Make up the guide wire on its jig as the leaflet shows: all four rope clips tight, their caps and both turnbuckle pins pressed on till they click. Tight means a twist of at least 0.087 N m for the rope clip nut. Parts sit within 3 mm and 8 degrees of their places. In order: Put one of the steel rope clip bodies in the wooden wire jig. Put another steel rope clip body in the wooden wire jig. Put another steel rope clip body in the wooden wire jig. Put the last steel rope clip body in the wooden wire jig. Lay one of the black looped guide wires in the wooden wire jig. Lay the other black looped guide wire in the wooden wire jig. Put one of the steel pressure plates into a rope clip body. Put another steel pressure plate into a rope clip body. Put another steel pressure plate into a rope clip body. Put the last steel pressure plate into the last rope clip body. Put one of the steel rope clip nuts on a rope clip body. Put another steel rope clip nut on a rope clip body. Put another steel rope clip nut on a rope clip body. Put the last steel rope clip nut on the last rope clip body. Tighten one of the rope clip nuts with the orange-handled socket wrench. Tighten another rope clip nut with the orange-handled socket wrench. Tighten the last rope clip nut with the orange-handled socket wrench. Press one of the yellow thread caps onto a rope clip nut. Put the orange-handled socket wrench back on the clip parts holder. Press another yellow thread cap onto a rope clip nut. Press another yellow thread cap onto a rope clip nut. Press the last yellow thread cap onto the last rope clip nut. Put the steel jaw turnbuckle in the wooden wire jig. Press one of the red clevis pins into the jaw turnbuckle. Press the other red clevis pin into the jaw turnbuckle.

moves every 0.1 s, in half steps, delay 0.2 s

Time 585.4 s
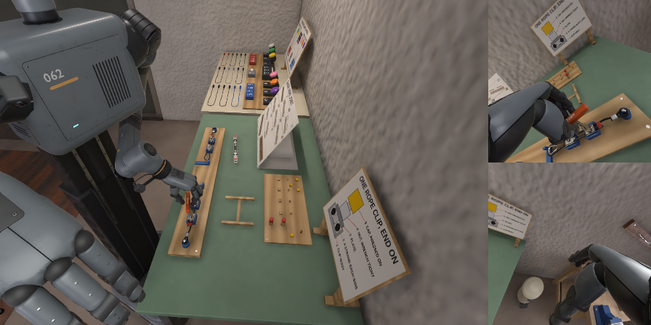C543 R458566273500600500588500452096t517487622i529606623m506607625r482607621e382589271 L454666375500600500400500496018t517471624i525437625m506436624r487460566e395614458

L500500500500536500500t500501500i500500499m500505500
L500502500500540500500i500500499m500505500
L500506500500540500500m500505500
L500504500498544499500m500505500
L499502502500548500500t500496499m500501500
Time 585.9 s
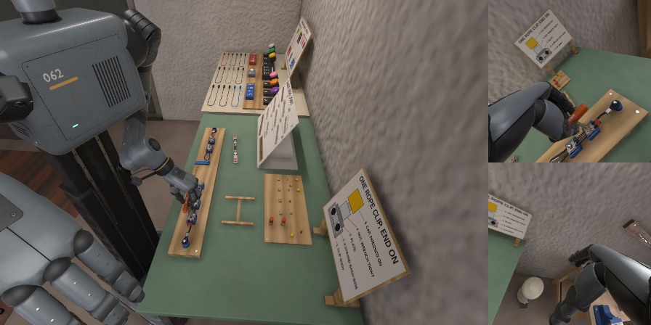C543 R458566273500600500588500452096t517487622i529606623m506607625r482607621e381589271 L453666375500600500404500529013t517470624i525439625m506444625r487460566e402612468

L499500502499548502500t501484496i499507498m500503498r500499499
L500500500499544502500t502474491i499512496m500508495r500500497
L500500500500540500500t502470488i499515494m500512493
L500500500500538500500t502472489r500500497
L500500500500538500500i499516494m500513493r500500497
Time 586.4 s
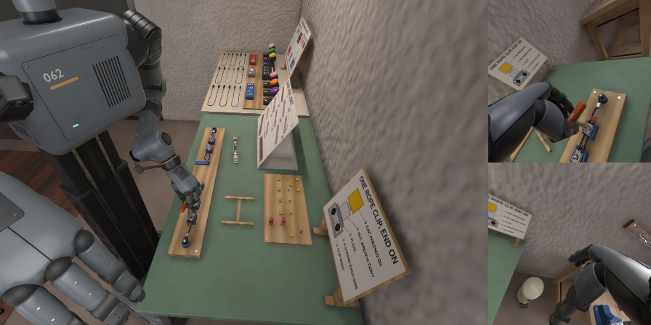C543 R458566273500600500588500452096t517487622i529606623m506607625r482607621e381589271 L453666375500600500425500566010t517468623i525438625m506445625r487460565e415609479

L499500502499538502500t503473489r500500497
L499500502499532502500r500500497
L500500500500520500500
L500500500500514500500r500499497e533492508
L499500502500494500500
